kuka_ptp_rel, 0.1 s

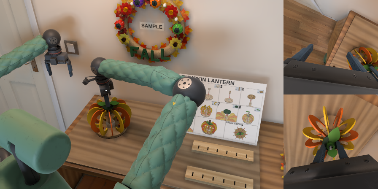R joints 114 3 -99 93 111 -83 -53, 651 261 183, 3 -3 -100, 65 76 0, 36. L joints 118 78 -96 106 101 -109 54, 639 574 265, 0 0 -100, 42 -91 0, 110. Torso joints 516. Camera -173 -580 1022, 66 49 -57, 57 -82 -5

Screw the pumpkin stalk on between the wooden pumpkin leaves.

R: PTP_REL {A1 0.31, A2 -0.10, A3 0.95, A4 0.01, A5 0.30, A6 -0.85, A7 -1.34}
